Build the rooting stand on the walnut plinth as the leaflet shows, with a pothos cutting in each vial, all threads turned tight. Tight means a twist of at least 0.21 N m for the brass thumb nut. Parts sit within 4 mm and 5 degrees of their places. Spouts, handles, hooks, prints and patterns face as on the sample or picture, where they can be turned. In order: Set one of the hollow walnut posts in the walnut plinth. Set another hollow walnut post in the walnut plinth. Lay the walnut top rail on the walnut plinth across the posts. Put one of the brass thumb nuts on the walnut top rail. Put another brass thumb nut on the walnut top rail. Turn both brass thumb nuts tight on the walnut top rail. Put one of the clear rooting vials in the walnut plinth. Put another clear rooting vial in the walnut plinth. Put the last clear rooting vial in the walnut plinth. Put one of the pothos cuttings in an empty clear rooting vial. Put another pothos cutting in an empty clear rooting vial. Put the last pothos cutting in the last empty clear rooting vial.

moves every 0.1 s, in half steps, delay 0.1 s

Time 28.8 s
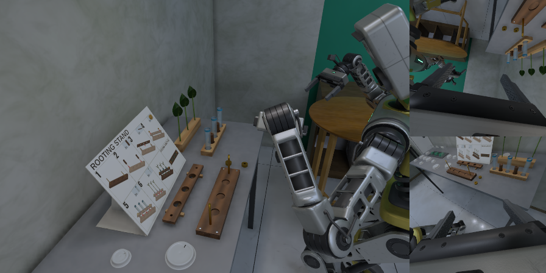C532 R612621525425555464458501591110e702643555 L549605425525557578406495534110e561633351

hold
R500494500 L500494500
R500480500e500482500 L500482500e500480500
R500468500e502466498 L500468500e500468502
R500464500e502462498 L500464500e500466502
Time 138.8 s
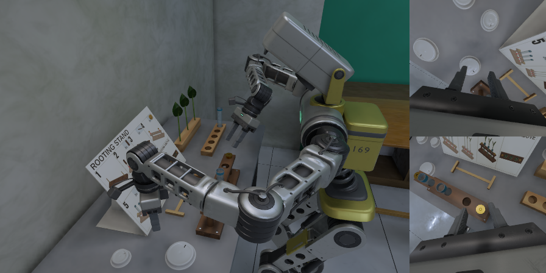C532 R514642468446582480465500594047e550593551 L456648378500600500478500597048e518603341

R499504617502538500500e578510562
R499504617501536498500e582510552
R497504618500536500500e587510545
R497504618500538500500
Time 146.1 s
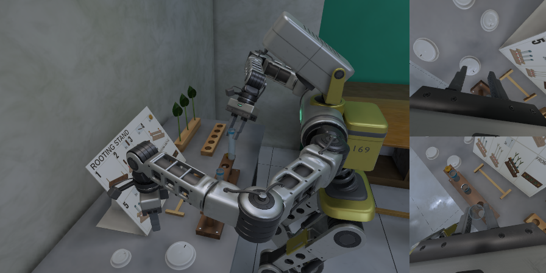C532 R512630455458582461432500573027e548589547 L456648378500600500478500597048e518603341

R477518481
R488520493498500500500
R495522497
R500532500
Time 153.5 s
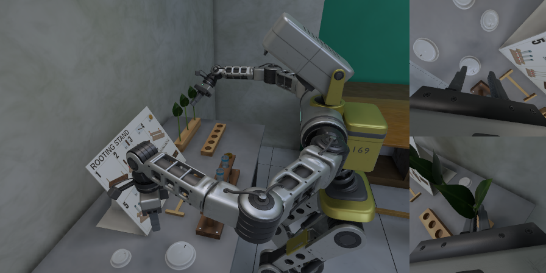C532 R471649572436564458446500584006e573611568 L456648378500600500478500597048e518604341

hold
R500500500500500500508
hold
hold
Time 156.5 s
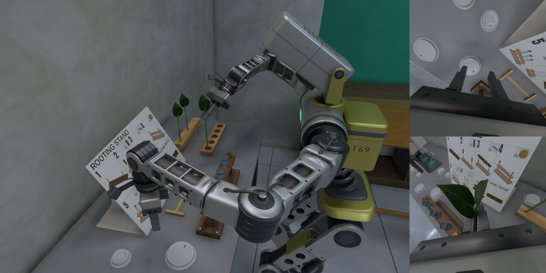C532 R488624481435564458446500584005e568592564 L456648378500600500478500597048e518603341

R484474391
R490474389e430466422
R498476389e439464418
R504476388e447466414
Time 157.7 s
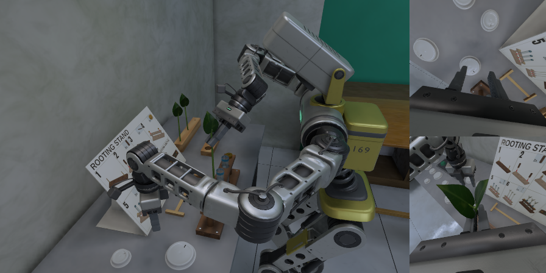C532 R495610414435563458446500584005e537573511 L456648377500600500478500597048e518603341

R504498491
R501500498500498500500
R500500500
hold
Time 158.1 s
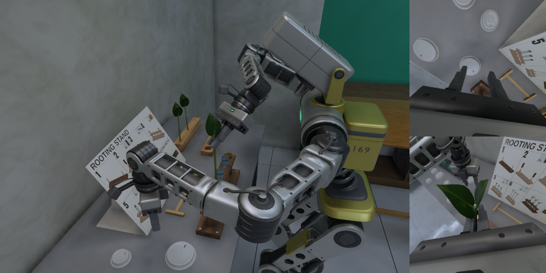C532 R496610413435563458446500584005e537573508 L456648378500600500478500597048e518603341

hold
R497504497500500502500
R496512493501500506500
R495524489502500508500
R496536491503500505500
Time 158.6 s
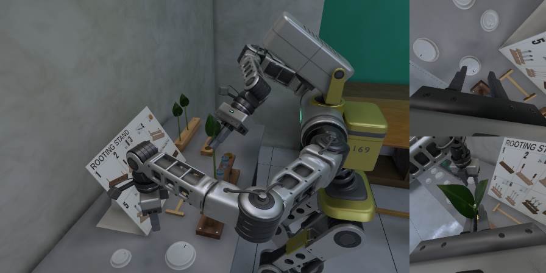C532 R495611412434562458445499584005e536573507 L456648378500600500478500597048e518603341

R497550495
R498560499
R500568500
R502572500e488528493
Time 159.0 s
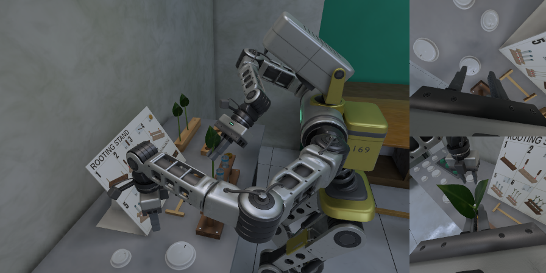C532 R494621411432561459446496584005e534577505 L456648378500600500478500597048e518603341

R502574500
R500572500
R500566500
R500556500
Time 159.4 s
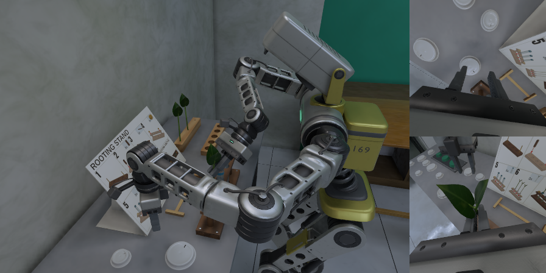C532 R495637410433561459445496584005e531584503 L456648378500600500478500597048e518603341

R500538500
R500522502
hold
R500504502500500500500
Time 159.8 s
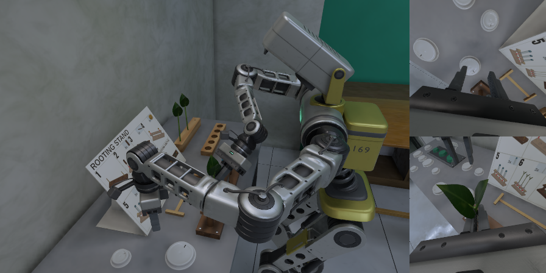C532 R495645410432561459445496584005e530590502 L456648378500600500478500597048e518603341

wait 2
R500502500
R500502502501500498500
hold
R500504502
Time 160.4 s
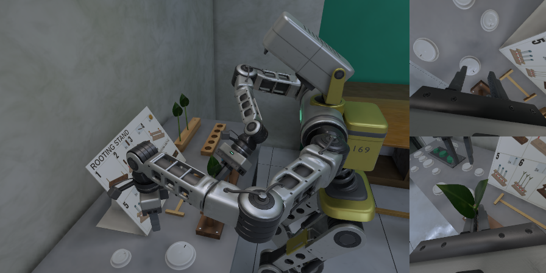C532 R495645411432561459445496584005e530590502 L456648378500600500478500597048e518603341

hold
R500504502501502498527
Re501492498
R500504500502500500500
hold
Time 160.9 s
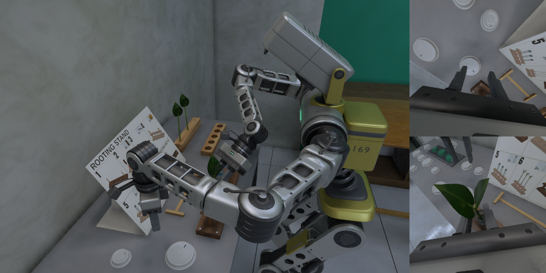C532 R495646411433562459446496584032e530590502 L456648378500600500478500597048e518603341

hold
hold
R500498500
R505494503
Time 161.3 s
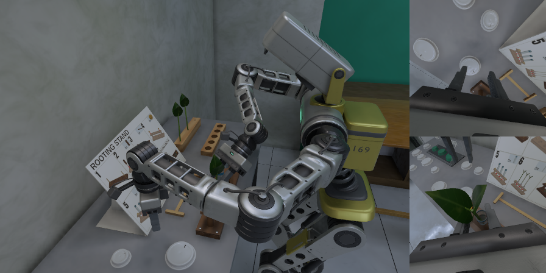C532 R495646411433562459446496584032e530589502 L456648378500600500478500597048e518603341

R512490507
R525478517
R537468526
R536478541
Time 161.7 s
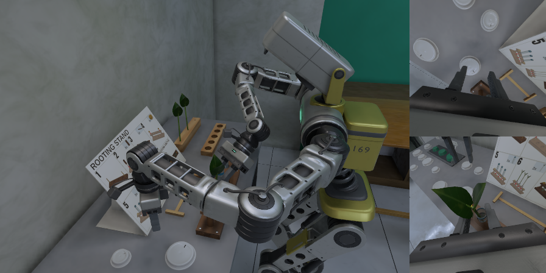C532 R498643413433562460446496584032e530588504 L456648378500600500478500597048e518603341

R525496554500498500500e511488553
R507506566e513494565
R497508575500498498500e518498578
R493502590500496498500e531498597
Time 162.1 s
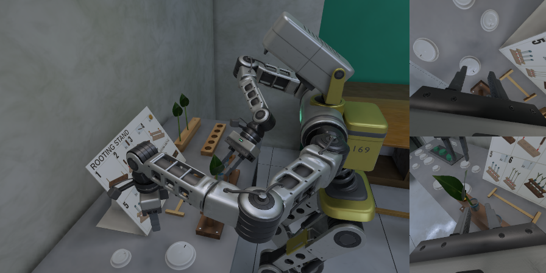C532 R503641423433562459445496583032e533585514 L456648378500600500478500597048e518603341

R490492603e547492610
R491482609500496498500e562488615
R490478607e573486608
R490476607500496498500e585484599
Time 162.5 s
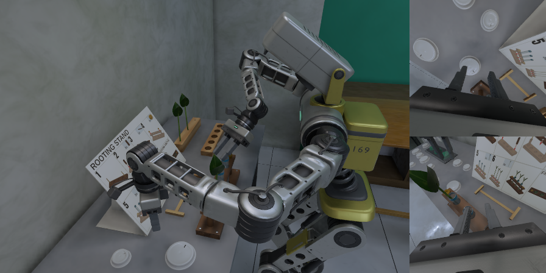C532 R501639444435562457443497582032e542583537 L456648378500600500478500597048e518603341

R491474609e595482588
R491472609500498500500e600482577
R492474607502496500500
R490474607
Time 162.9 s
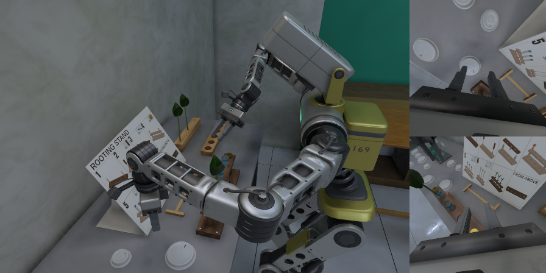C532 R499634467436562455441498580032e562580556 L456648378500600500478500597048e518603341

R489474608500496498500
R487476608
R485480608500496500500
R483486609502496500500
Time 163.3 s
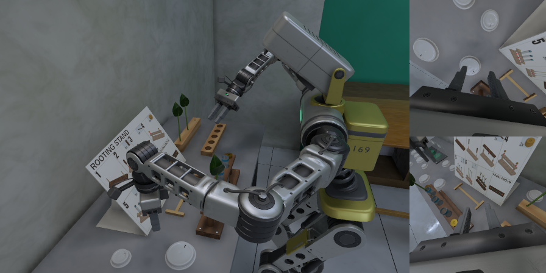C532 R497629490438563453439499579032e582581566 L456648378500600500478500597048e518603341

R479492610501496498500
R474496609501494498500e528532514
R472502607e516524508
R467508604500496500500
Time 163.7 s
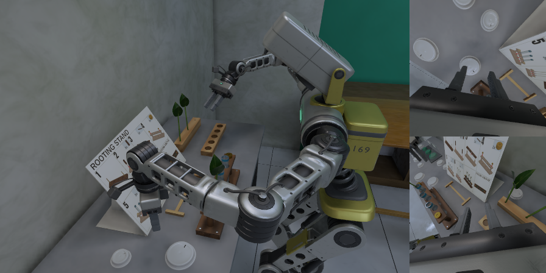C532 R493626514440564451436499577032e591590571 L456648378500600500478500597048e518603341

R463514603500496500500
R458522600502496500500
R455530595502496500500
R451536590502496500500
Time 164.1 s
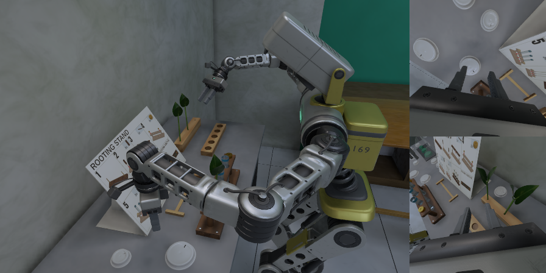C532 R485629536442564449434500575032e589595572 L456648378500600500478500597048e518603341

R451540579500496500500
R453542554500498500500
R457542529
R471530507
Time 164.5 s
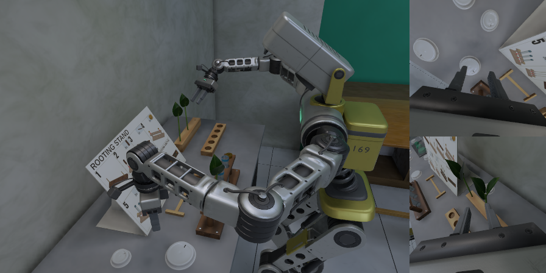C532 R475637552444564447432500573032e578599569 L456648378500600500478500597048e518603341

R485516497
R495506497
R498502499
hold
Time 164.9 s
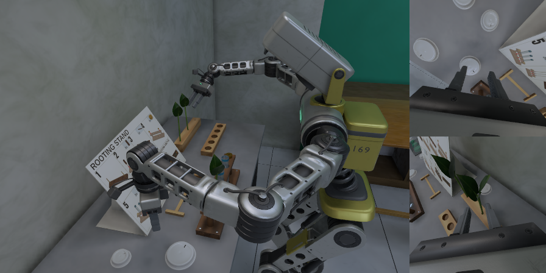C532 R471642552444564448432500573032e573601568 L456648378500600500478500597048e518603341

hold
hold
R498502499500500500497
R493506496500500500496
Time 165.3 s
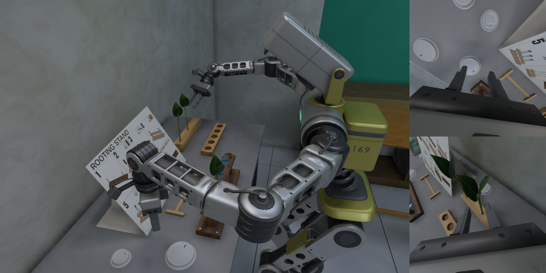C532 R471642552444564448432500573031e573601568 L456648378500600500478500597048e518603341

R482516486500500500497
R473524480
R470528476500500500497e470502485
R474528477e472504486
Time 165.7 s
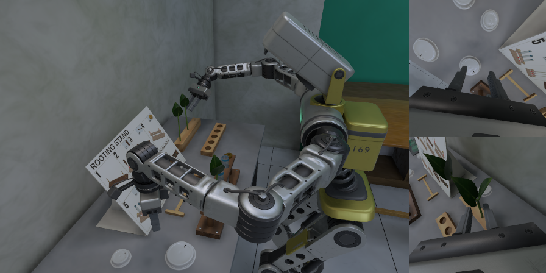C532 R467646549444564448432500573023e570602566 L456648378500600500478500597048e518603341

R482518484
R489512490
R495502497500500500500
hold
